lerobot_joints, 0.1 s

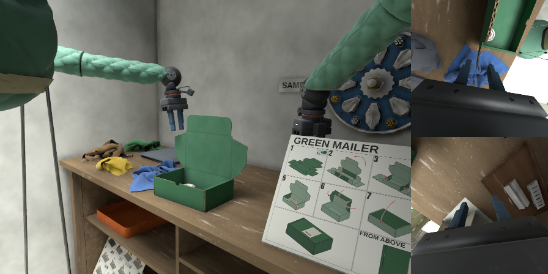R joints 80 80 -109 99 81 -57 -10, 638 -642 183, 8 1 -100, 53 -85 3, 54. L joints 74 13 -91 78 83 -76 -52, 809 -141 240, -8 -16 -98, -90 45 0, 36. Torso joints 937. Base. Camera -294 -523 379, 96 23 -15, 23 -97 1
{"right_j1.pos": 80.1, "right_j2.pos": 79.9, "right_j3.pos": -109.0, "right_j4.pos": 99.4, "right_j5.pos": 81.5, "right_j6.pos": -57.5, "right_j7.pos": -9.6, "right_grip.pos": 50, "left_j1.pos": 74.0, "left_j2.pos": 13.2, "left_j3.pos": -90.5, "left_j4.pos": 78.0, "left_j5.pos": 83.4, "left_j6.pos": -76.4, "left_j7.pos": -52.1, "left_grip.pos": 33, "t1.pos": 936.9, "forward.pos": 0.0, "left.pos": 0.0, "turn_left.pos": 0.0}

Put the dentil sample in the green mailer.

{"right_j1.pos": 80.7, "right_j2.pos": 78.7, "right_j3.pos": -111.3, "right_j4.pos": 92.0, "right_j5.pos": 86.3, "right_j6.pos": -56.9, "right_j7.pos": -25.7, "right_grip.pos": 50, "left_j1.pos": 74.1, "left_j2.pos": 13.2, "left_j3.pos": -90.4, "left_j4.pos": 78.1, "left_j5.pos": 83.5, "left_j6.pos": -76.5, "left_j7.pos": -52.0, "left_grip.pos": 33, "t1.pos": 934.8, "forward.pos": 0.0, "left.pos": 0.0, "turn_left.pos": 0.0}
